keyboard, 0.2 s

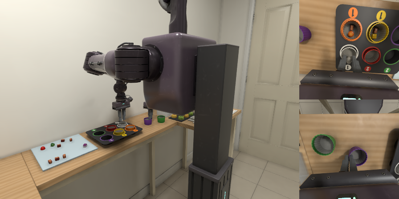R -2 401 1132, -5 100 -5, -66 -7 -75, 3. L -189 368 1023, 0 100 0, -70 0 -71, 18. Base. Camera 442, 0 23 97, 100 2 0

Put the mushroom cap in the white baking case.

R> x3 L> f13 x1
